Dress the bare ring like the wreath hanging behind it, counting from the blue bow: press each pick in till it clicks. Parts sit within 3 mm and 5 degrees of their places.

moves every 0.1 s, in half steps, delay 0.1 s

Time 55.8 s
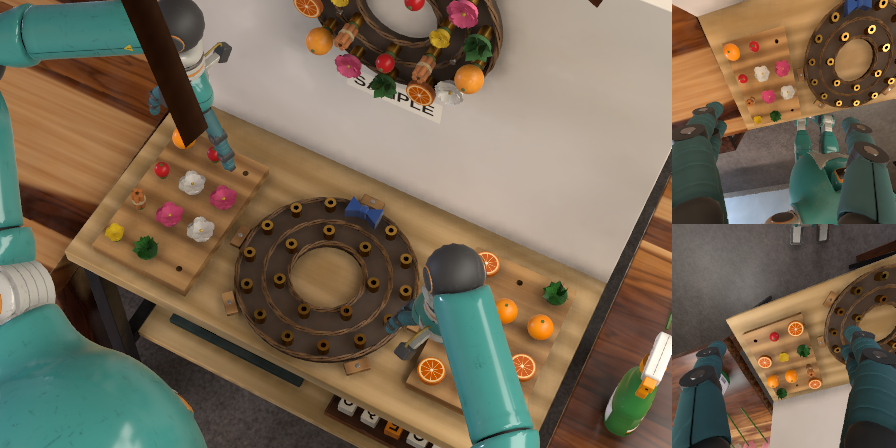C560 R536852403500600500430500571126t500425646i512574647m488574647e545806331 L450835485500600499570499429126t500575645i512426647m488426647e378797488

hold
B501498504
B504492514
B507484527
B510477539
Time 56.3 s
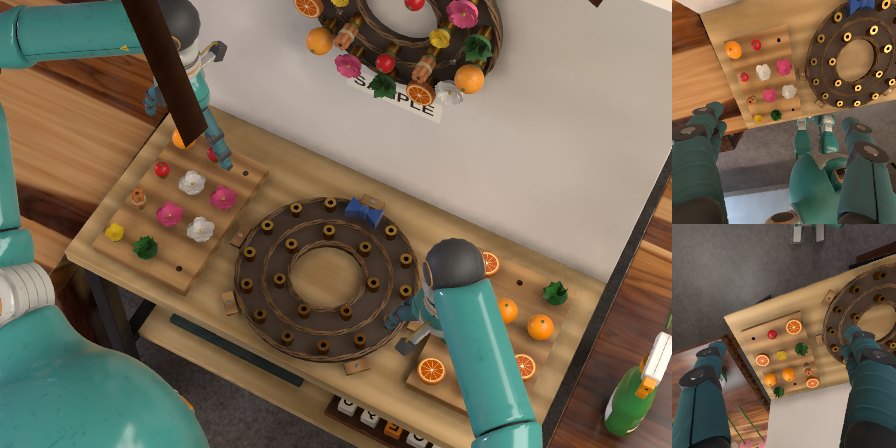C560 R537852407500600500427500568126t500425646i512574647m488574647e550806335 L448835486500600499573499432126t500575645i512426647m488426647e377797485

B513472548
B515470552
B515470552
B514472548
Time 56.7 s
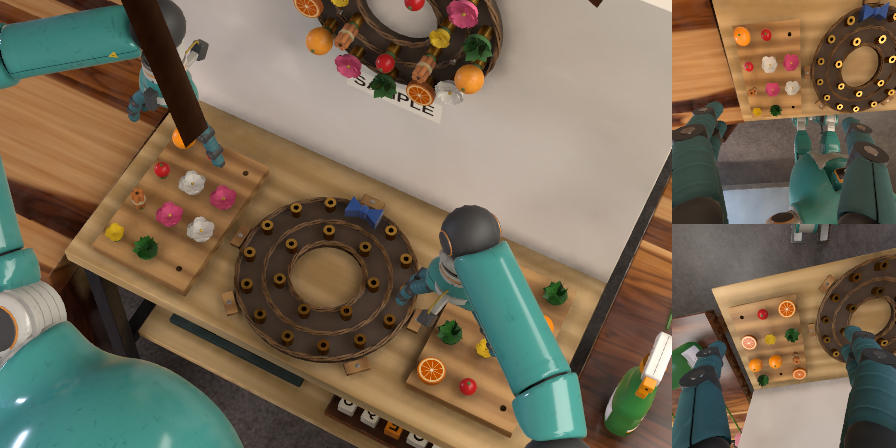C560 R543852421500600500418500557126t500425646i512574647m488574647e566806351 L443835485500600499583499444126t500575645i512426647m488426647e372797473

B511476541
B508483530
B504491517
hold
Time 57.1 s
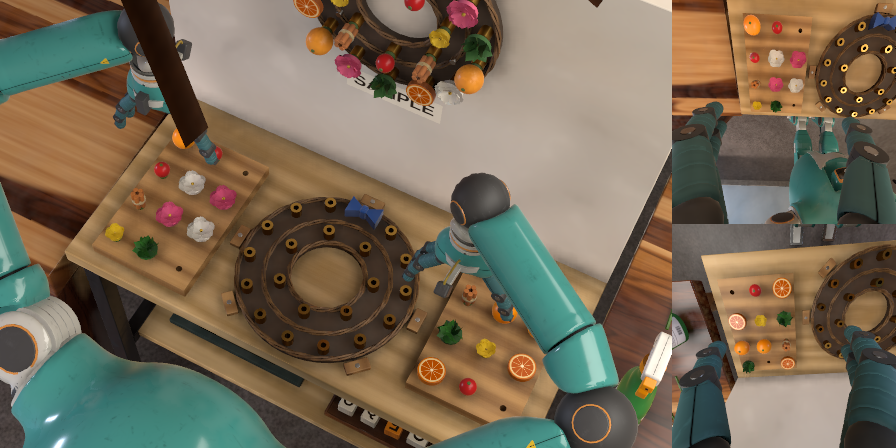C560 R545852430500600500413500548126t500425646i512574647m488574647e575806363 L440835484500600499588499452126t500575645i512426647m488426647e370797466

hold
hold
hold
hold
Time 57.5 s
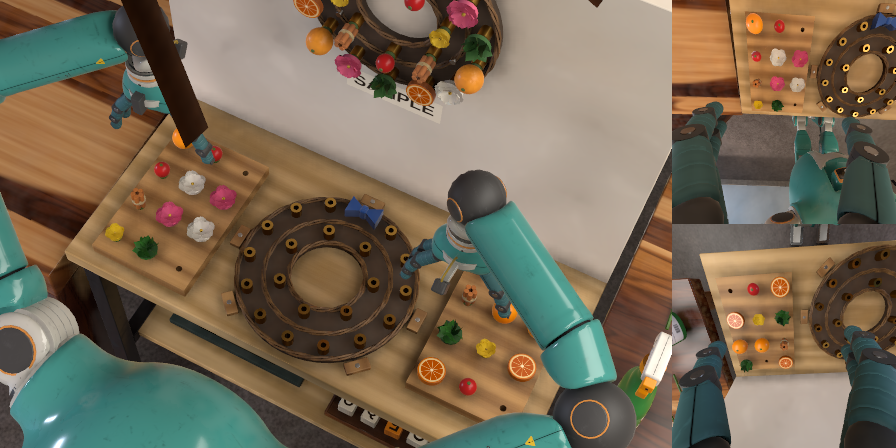C560 R545852430500600500413500548126t500425646i512574647m488574647e575806363 L439835484500600499588499452126t500575645i512426647m488426647e370797466

L491524504t500492500i500508500m500508500
L478548512t500488500i500512500m500512500
L469570516t500489500i500511500m500511500
L466582519t500491500i500511500m500511500
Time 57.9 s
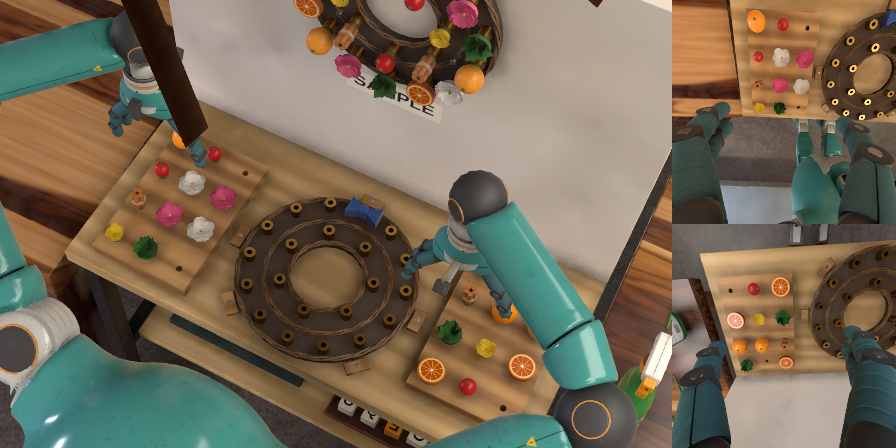C560 R545852430500600500413500548126t500425646i512574647m488574647e575806363 L435845486500600499588499452110t500564646i512437647m488437647e365802466

L462588520t500493500i500511500m500511500
L462588520t500494500i500511500m500511500
L462588520t500494500i500511500m500511500e465528491
L464586520t500494500i500511500m500511500
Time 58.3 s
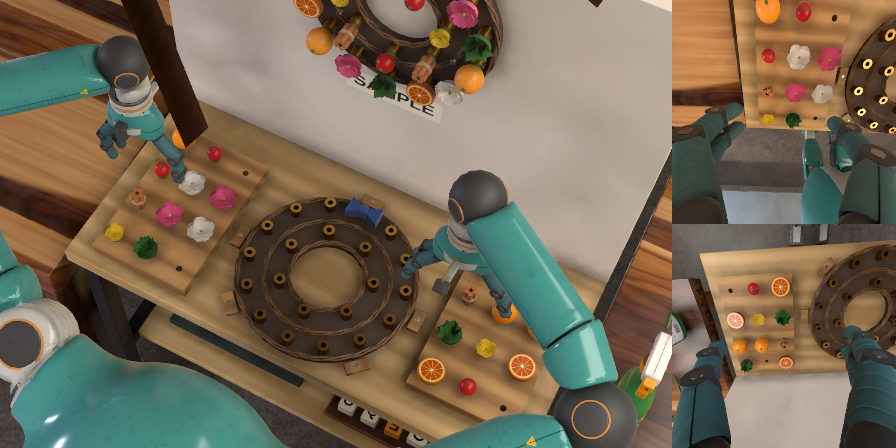C560 R545852430500600500413500548126t500425646i512574647m488574647e575806363 L426864490500600499588500452090t500556646i512449647m488449647e357810465

L471570516t500493500i500511500m500511500
L478554512t500492500i500511500m500511500
L487542507t500491500i500512500m500512500
L497534503t500491500i500512500m500512500
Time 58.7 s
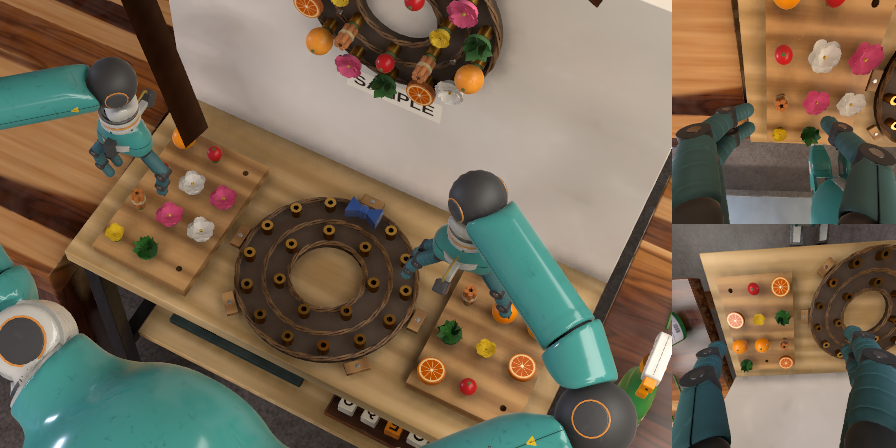C560 R545852430500600500413500548126t500425646i512574647m488574647e575805363 L421877493500600499588500452068t500548646i512462647m488462647e353814464

L500522500t500491500i500512500m500512500
L500512500t500491500i500512500m500512500
Lt500489500i500506500m500506500
Lt500488500i500505500m500505500
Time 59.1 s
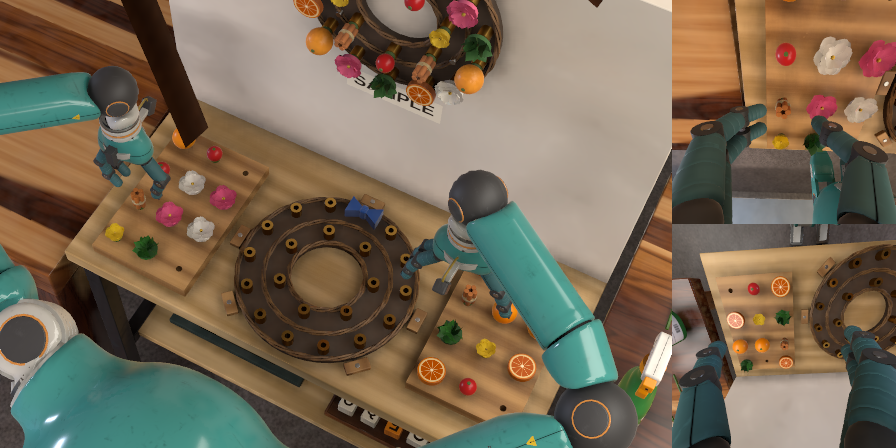C560 R545852430500600500413500548126t500425646i512574647m488574647e575805363 L421880493500600500588500452044t500537646i512475647m488475647e353815464

Lt500487500
Lt500496499i500505499m500505499
R502502501t500504500i500496500m500496500 L500502500t500496500i500501500m500501500
R516508506t500512500i500488500m500488500 L500518498t500497500
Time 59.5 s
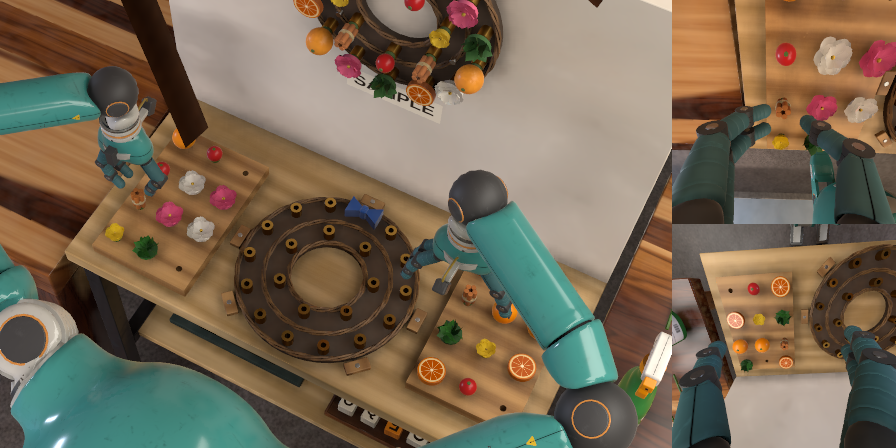C560 R545852430500600500413500548126t500426646i512573647m488573647e575806363 L421881493500600500588500452031t500527646i512479647m488479647e353815464

R530516513 L500534498500498500500
R544522518t500510499i500490499m500490499 L500538500i500499500m500499500
R555528521t500507499i500490499m500490499 L500534500t500495500i500505500m500505500
R557530522t500506500i500489500m500489500 L502526500t500494500
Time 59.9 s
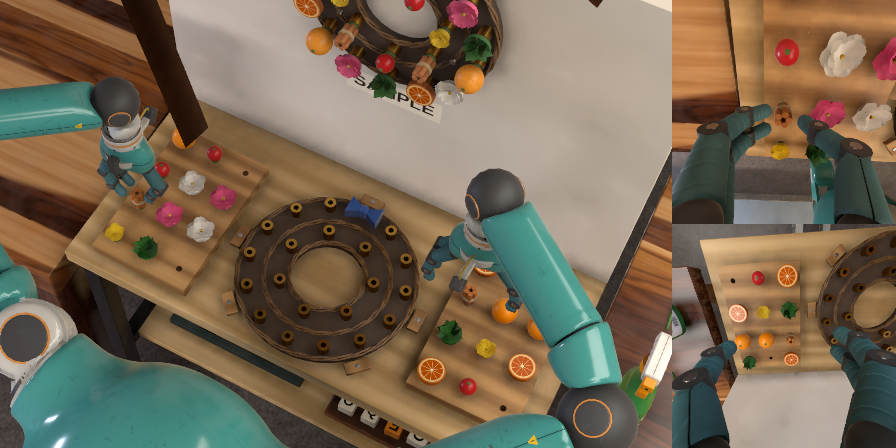C560 R554857433500600500412500548101t500440645i512558647m488558647e576809363 L421888492500600500588500453027t500523646i512479647m488479647e353816465

R558530524t500506500i500488500m500488500 L500520500t500494500i500506500m500506500
R558530524t500506500i500487500m500487500 L500512500t500496499i500503499m500503499
R558530524t500507500i500488500m500488500 L500506500t500490496i500508497m500508497
R557528522t500508500i500488500m500488500 Lt500497499i500502499m500502499
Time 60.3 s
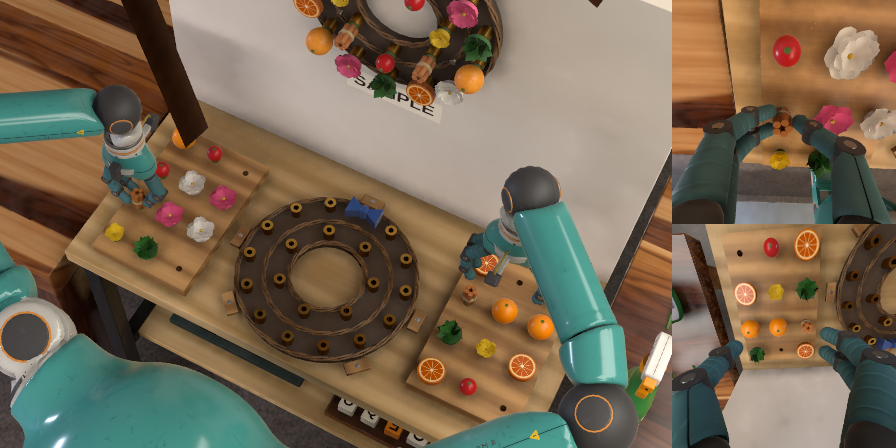C560 R567864439500600500412500548080t500447645i512544646m488544646e577812366 L421891492500600500588500453015t500517645i512484646m488484646e354817466

R557528522500500500500t500509500i500488500m500488500 Lt500495498i500504499m500504499
R558530524t500509500i500494500m500494500e498510517 Lt500492497i500506498m500506498
R556530525t500509500i500495500m500495500 Lt500490497i500508498m500507498e500494498
R555528523t500509500i500496500m500496500
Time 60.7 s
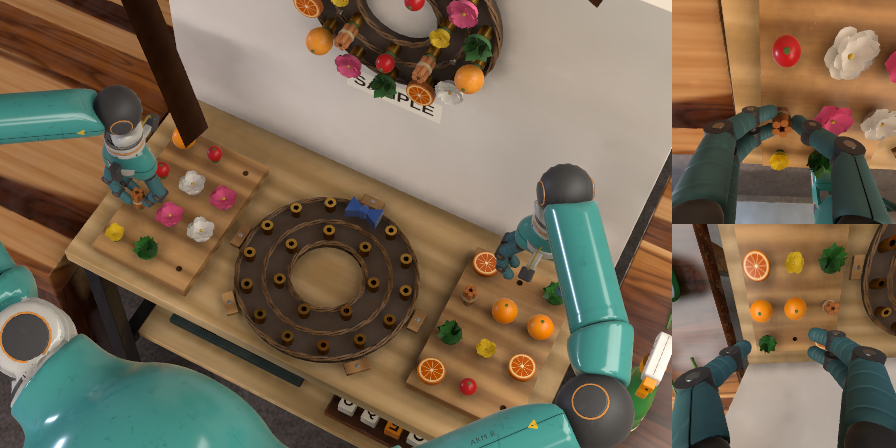C560 R579870444499600499412500548060t500457646i512534647m488534647e577815370 L421891492500600500588500453013t500515645i512485646m488485646e354816465

R555528523t500507500i500499500m500499500 L500498500t500492497i500507498
R548526519t500507499i500493499m500493499 L500488500t500493497i500506498m500506498
R535520514t500503500i500499500m500499500 L500470500t500495498i500504498m500504499
R518522508502500500500t500503500i500498500m500498500 L500440500t500496499i500504499m500503499
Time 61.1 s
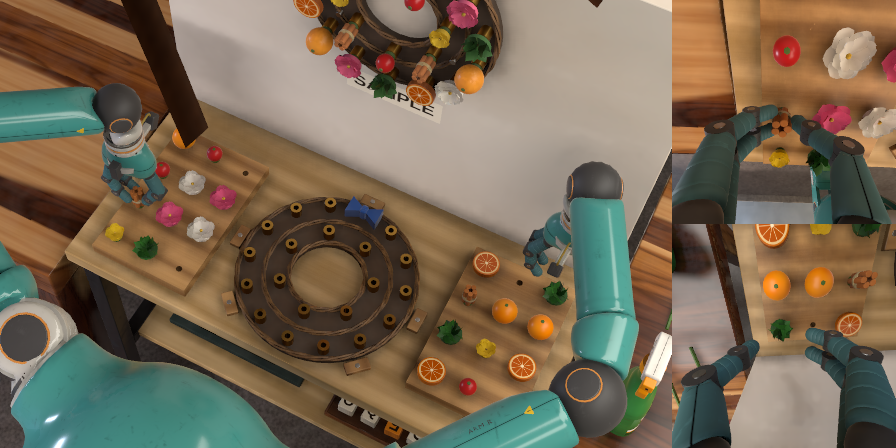C560 R590875448499600499412500548047t500465645i512529646m488529646e576819375 L421888492500600500588500453013t500515645i512485646m488485646e353816465

R505528503t500513497i500491498m500491498 L503414497t500497499i500503499
R500522500t500503500i500501500m500501500 L521414484
R500512500 L544432470500500502500m500502499
L566464458t500497499e551468520
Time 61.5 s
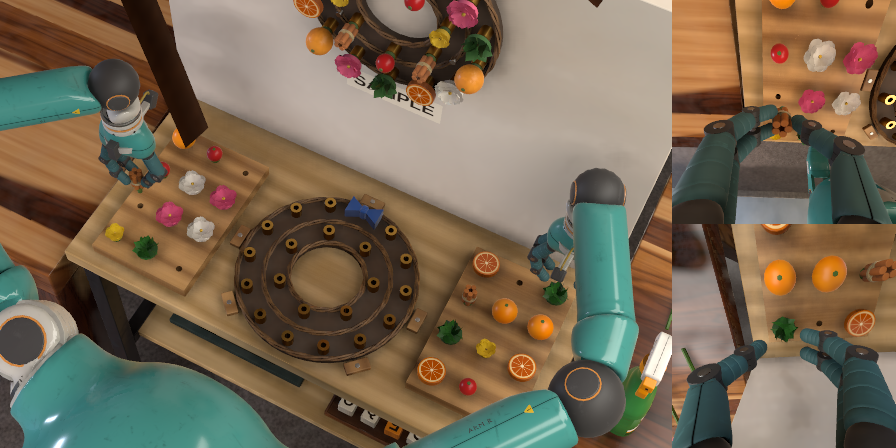C560 R590880448500600500412500548040t500470645i512528646m488528646e577821375 L426871489500600500588500453014t500516645i512485646m488485646e356812465

L580488450500500502500i500503499e564466525
L585498447500500502500e575468526
L585500447e581472525
L585502445500500502500e584474522
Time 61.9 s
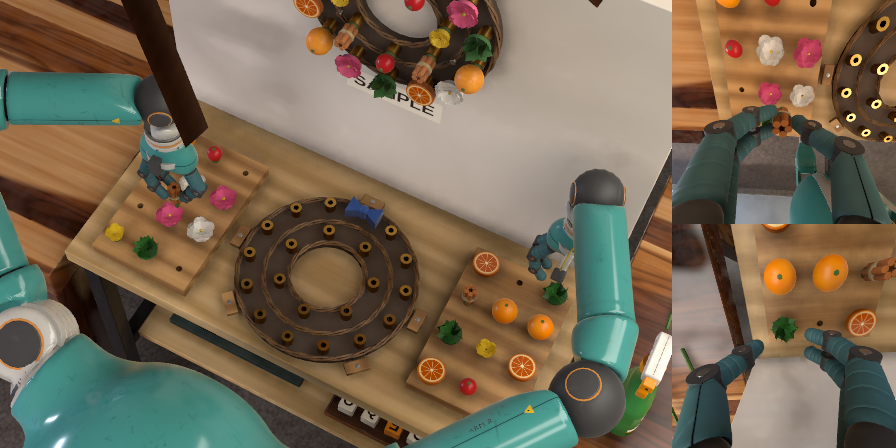C560 R590880448500600500412500548044t500469645i512530646m488530646e577821375 L444869478498600500588502453014t500516645i512485646m488485646e372805471

L585502445e589474516
L585500447502500500500e591474509
L585500447502500501500e594476505
L585500447e597482500
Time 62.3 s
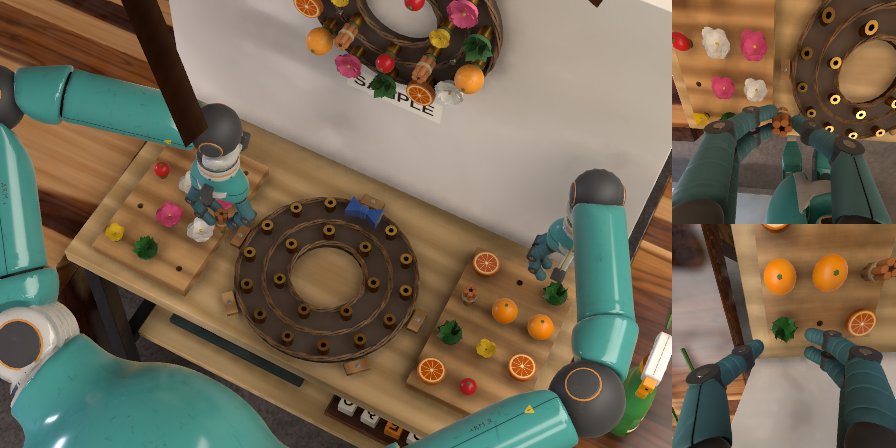C560 R590880448500600500412500548044t500469645i512530646m488530646e577821375 L463869467497600502588504453014t500516645i512485646m488485646e392799473

L582502448e594486494
L570508457500500500500e580492492
L552516468
L527524483500500500500
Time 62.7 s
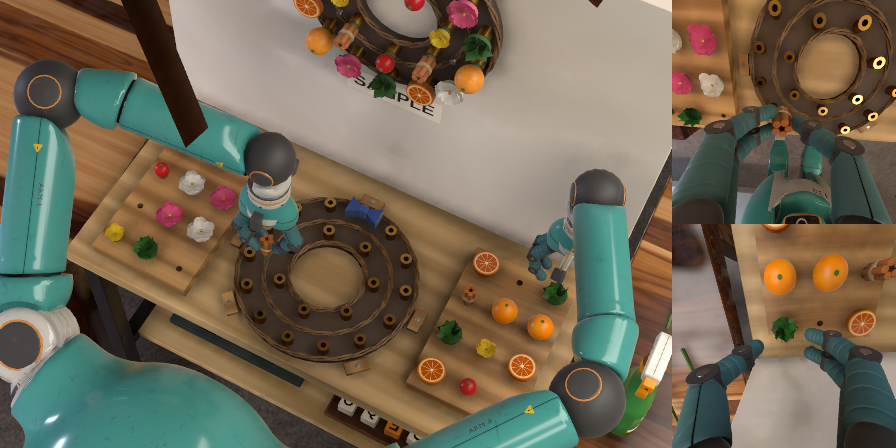C560 R590880448500600500412500548044t500469645i512530646m488530646e577821375 L479871457496600502588505453014t500516645i512485646m488485646e410797472

L507528496
L498522500
L498512500
hold
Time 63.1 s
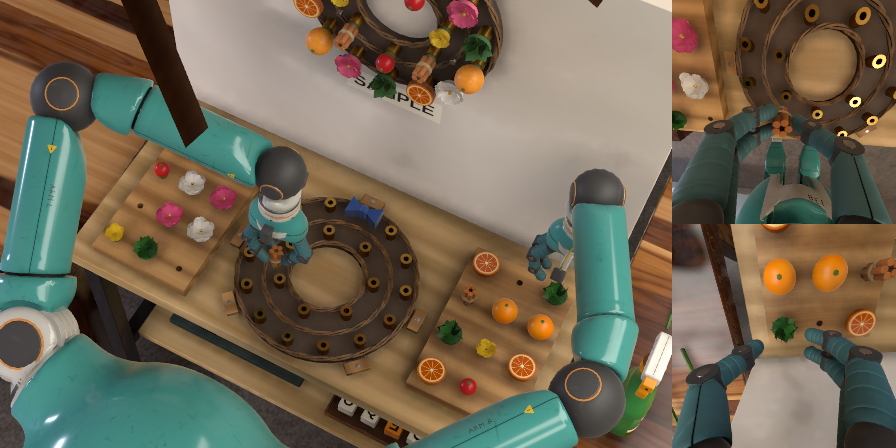C560 R590880448500600500412500548044t500469645i512530646m488530646e577821375 L480876457496600502588504453014t500516645i512485646m488485646e412799473

hold
hold
R501524498 L503520503500502500500
R503546497 L505540505
R504552499499500502500 L505546503
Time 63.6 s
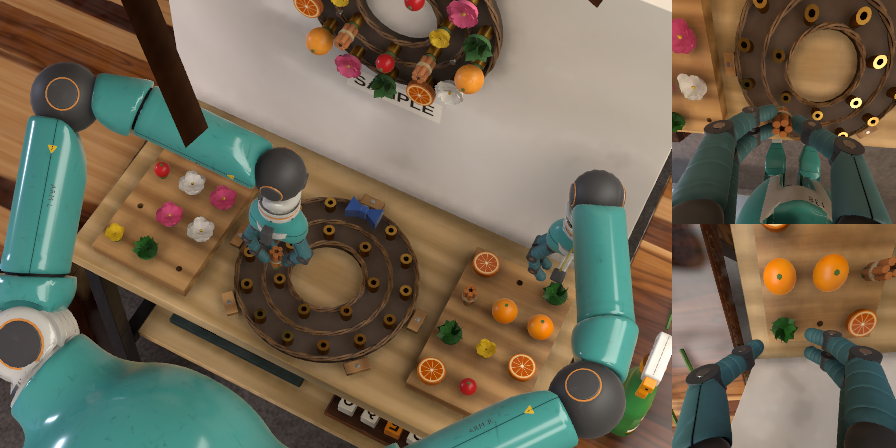C560 R590883448500600500412500548044t500469645i512530646m488530646e578823375 L480879457496600502588504452014t500516645i512485646m488485646e413801474

R502542500e501510504 L502538501t500494498i500505498m500504499
R500530500500500500500 L500532500t500488495i500510496m500509497
R500518500 L498526500t500481491i500516494m500515495
R500512500 L500526500t500480490i500516493m500515494e505506503
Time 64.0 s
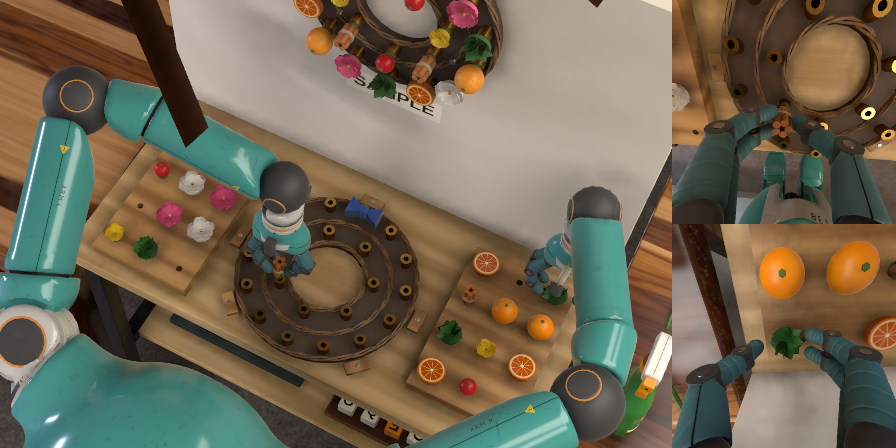C560 R591892448499600499412499548044t500469645i512530646m488530646e578825375 L480887457496600502588504452012t500515645i512486646m488486646e415805475

R500506500t500504500i500496500m500496500 L500526500t500486494i500511496m500511496e507506502
L500524500t500487494m500510496e505508503
R500502500t500504500i500496500m500496500 L498526500t500487495i500511496m500511496e505514505
Rt500504500i500496500m500496500 L498526500t500484493i500513495m500514495e505512505
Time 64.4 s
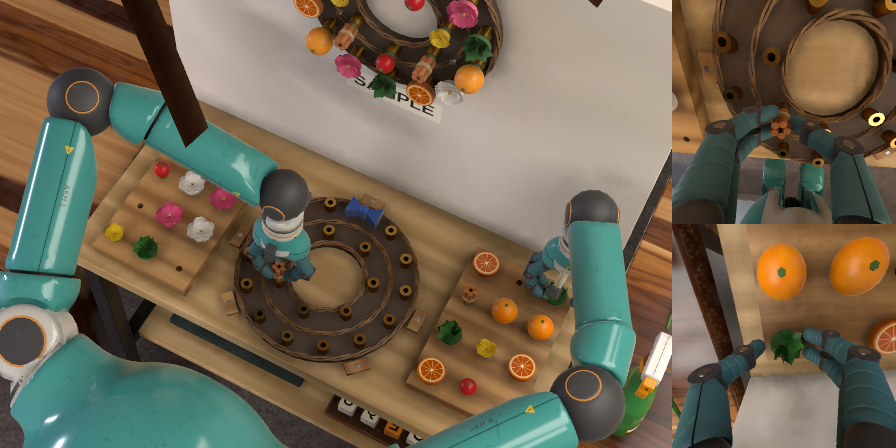C560 R591893448499600499412499548038t500472645i512527646m488527646e578825375 L481891457497600502588504452010t500514644i512487645m488486646e416806476

Rt500506498i500495499m500495499 Lt500481491i500515494m500517493e503508503
Rt500516495i500488497m500488497 Lt500479490i500516494m500518493
Rt500524490i500482494m500481494
Rt500521492i500484495m500483495
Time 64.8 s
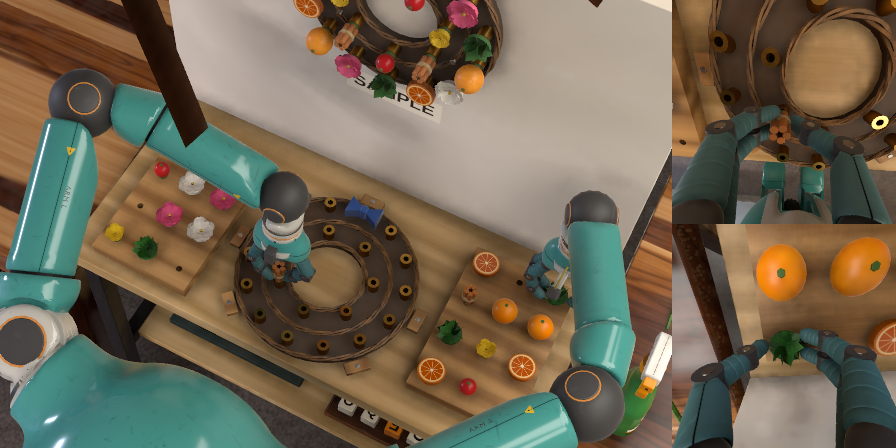C560 R591893448499600499412499548032t500475644i512524646m488525646e578825375 L481891457497600502588504452009t500513644i512488645m488486646e416806476

Rt500520493m500483495
Rt500517494i500486496m500484495 L498512500
Rt500516495i500487497m500485496 L500504500
R500492502 L500500500t500489495i500508497m500509497
R500480500t500515495i500488497m500486496 Lt500499500i500501500m500501500
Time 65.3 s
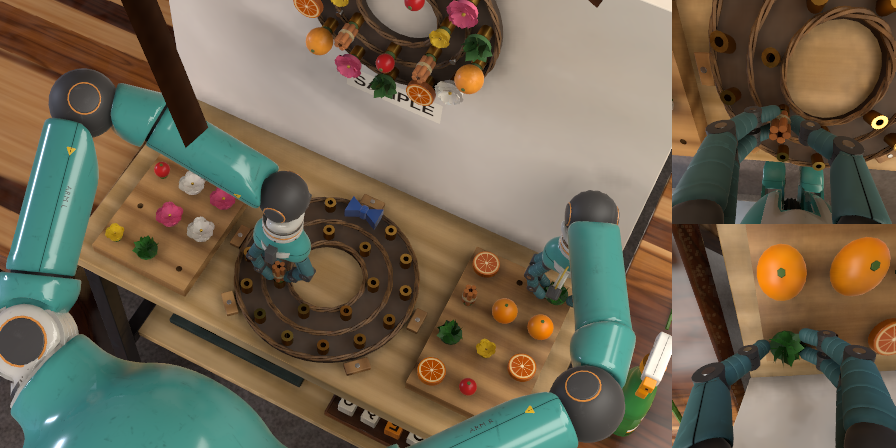C560 R591893448499600499412499548031t500476644i512524646m488525646e578825375 L481891457496600502588504452010t500513644i512488645m488485646e416806476

R500454500 L500498500t500501500i500499500m500499500
R500424500t500514496i500489497m500488497 L500490500t500502500i500497500m500498500
R490414501i500490497 L500468500t500503499i500497499m500497499
R469422502t500513496 L500438498i500498499m500498499
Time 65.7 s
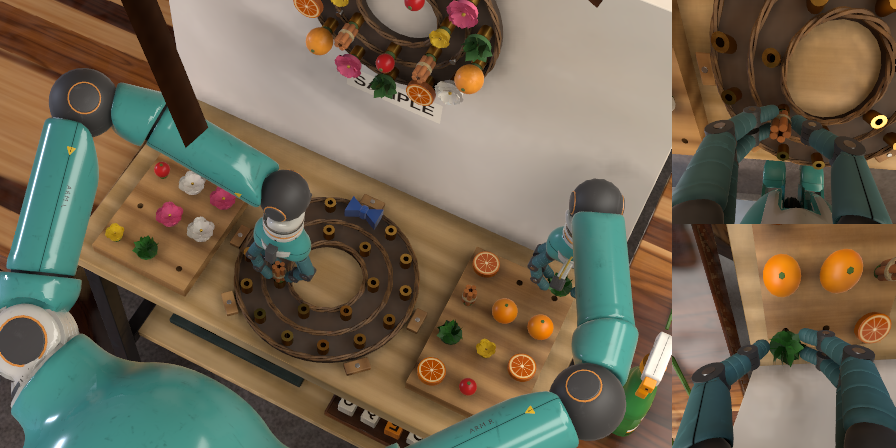C560 R591880448499600500413499548032t500475645i512524646m488525646e577820375 L481890458496600502588505452015t500516645i512485646m488482646e416805475

R451448502i500491497m500489497e492470500 L490430509500504500500t500504500i500495500m500496500e470468489
R435476504 L470446528498512500500t500505501i500494501e451478496
R427496506t500512497i500491498 L451468550498516499500t500507502i500493502m500495501
R426502509 L435488566498518499500i500495501
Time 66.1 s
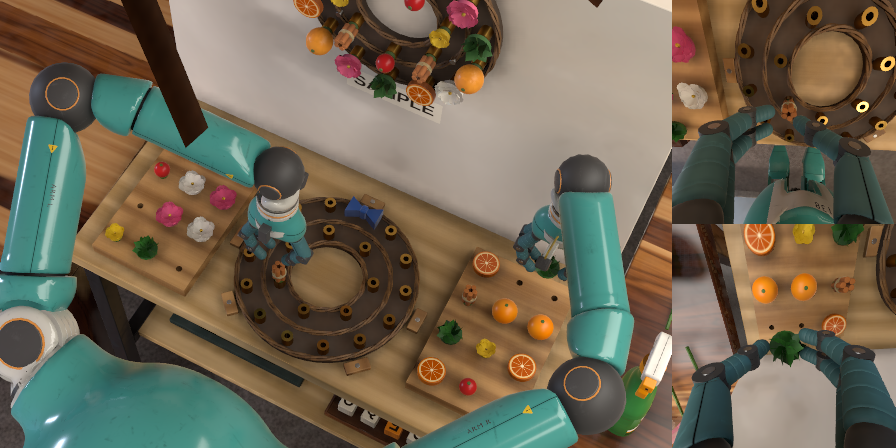C560 R579871449499600500412499548032t500475645i512524646m488525646e575816375 L476877462497600502585504447024t500521644i512480646m488479646e405801475

R424500509 L428498574498520500500
R425500507 L426502575500522500500t500502500i500498500
R427500504t500511497i500492498m500490498 L426500575500522498500e419520498
R425500507i500493498m500491498 L426500575500520498500e426516492
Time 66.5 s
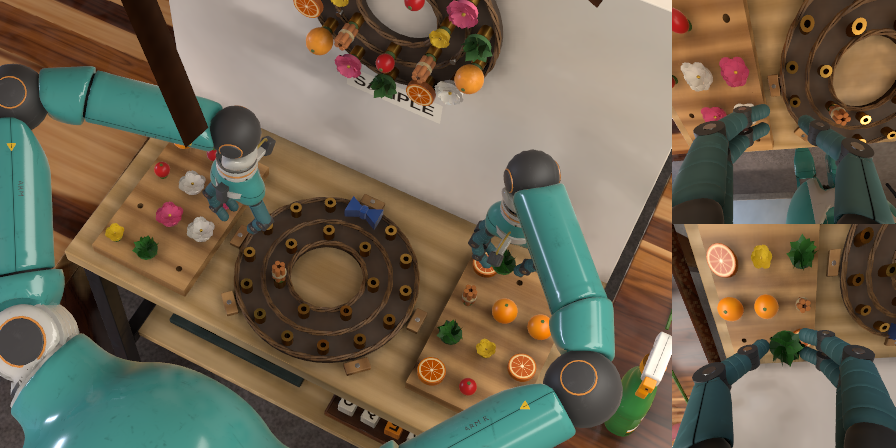C560 R563871450499600500412500548032t500475645i512524646m488525646e574815377 L460876477498600501576502435032t500525646i512476646m488476647e386806476

R423500507t500510497 L426500575500520500500e427518490
R425500507i500494498m500492498 L426500575498522500500e437520489
R425500507t500509497e484486525 L426500575498522500500e443520488
R427500506e482486525 L426500575500520498500e449518486
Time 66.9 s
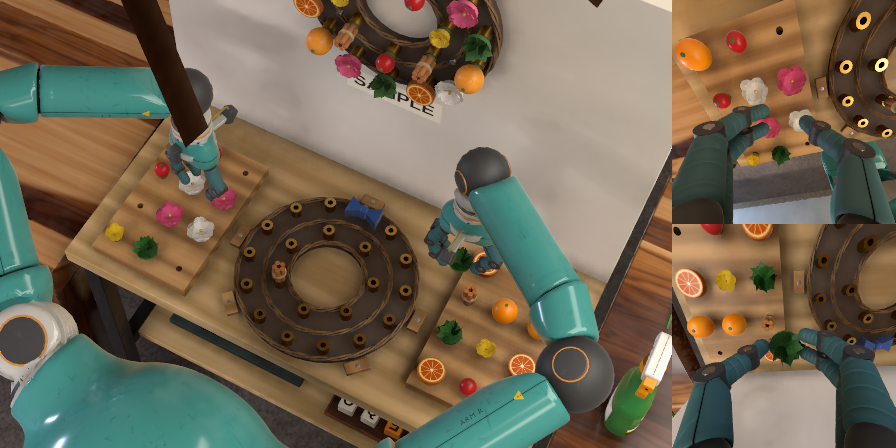C560 R546871452499600500412499548032t500475645i512524646m488525646e571812382 L444876494499600500564500424033t500526645i512476646m488476647e372810473

R433504505e484492525 L435504568500520498500
R447514503e487498522 L448512555500518500500
R466520505t500511497i500493498m500491498 L468520535500514500500
R486528502 L487528514
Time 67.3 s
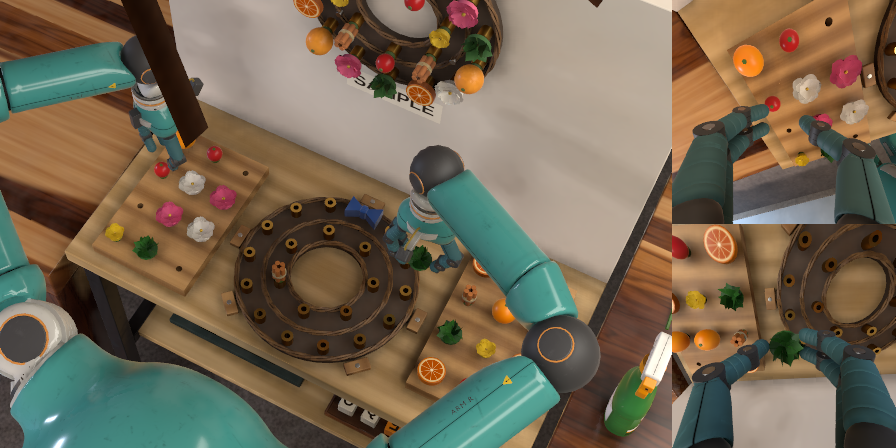C560 R533873453499600500412499548032t500475645i512524646m488525646e568811387 L430878507500600499553499415033t500526645i512476646m488476647e365813472

R498526500 L499526502
R502518500 L502518500
R502508500 L502508500
R500502500
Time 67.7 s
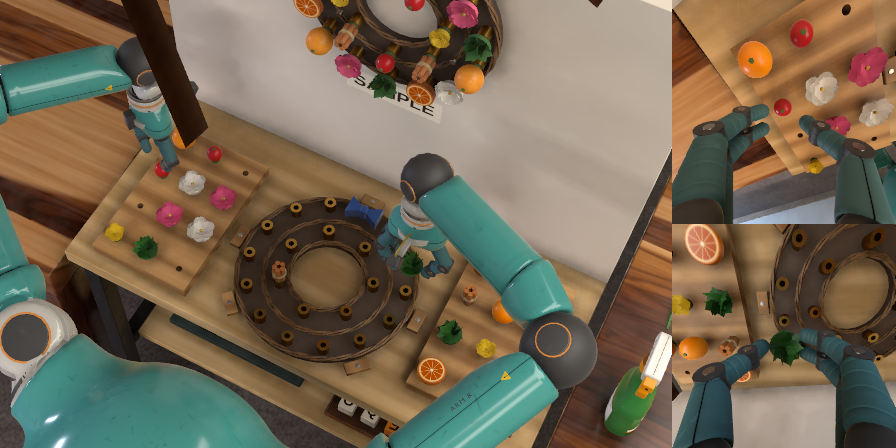C560 R532878453499600500412499548032t500475645i512524646m488525646e568813388 L430883508500600499552499415033t500526645i512476646m488476647e365814472

hold
R500500500
hold
R499510496 L498508500
R496528491 L498524499
